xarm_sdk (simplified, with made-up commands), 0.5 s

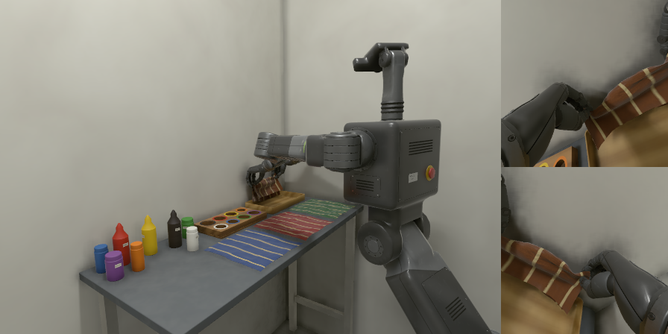R 758 -185 122, 29 15 -94, 91 26 33, 0, tips 16 50 120, 20 60 126, 4 54 125, -13 52 122, -28 54 109. L 702 8 119, 32 2 -95, -91 -26 -31, 0, tips 17 -50 120, 26 -56 126, 4 -57 126, -13 -50 122, -27 -52 109. Base. Camera -515 914 448, 80 -58 -16, -59 -81 -3
right.set_servo_cartesian([758.4, -185.4, 121.5, 161.0, -3.7, 107.0])
right.set_gripper_position(0)
right.move_thumb(16.0, 49.5, 120.0)
right.move_index(20.1, 59.8, 126.0)
right.move_middle(4.0, 54.4, 124.7)
right.move_ring(-12.7, 51.9, 122.0)
right.move_little(-27.8, 54.2, 109.4)
left.set_servo_cartesian([702.1, 7.7, 118.6, -161.8, -3.8, -75.1])
left.set_gripper_position(0)
left.move_thumb(16.7, -50.2, 120.2)
left.move_index(25.7, -55.7, 125.9)
left.move_middle(4.5, -57.4, 126.0)
left.move_ring(-12.6, -49.6, 121.7)
left.move_little(-27.4, -51.5, 109.2)
base.move(0.0, 0.0, 0.0)

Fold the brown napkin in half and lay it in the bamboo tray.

right.set_servo_cartesian([744.2, -189.2, 90.4, 160.7, -3.8, 107.6])
right.move_thumb(19.1, 70.6, 109.0)
right.move_index(19.8, 39.3, 117.3)
right.move_middle(4.9, 48.0, 121.1)
right.move_ring(-12.7, 51.3, 122.0)
right.move_little(-27.8, 53.2, 109.4)
left.set_servo_cartesian([688.5, 3.5, 91.1, -160.3, -3.7, -75.1])
left.move_thumb(19.2, -71.0, 107.8)
left.move_index(20.1, -37.4, 117.3)
left.move_middle(5.1, -46.1, 120.3)
left.move_ring(-12.6, -49.9, 121.8)
left.move_little(-27.3, -51.5, 109.3)
base.move(0.4, 0.1, 0.1)
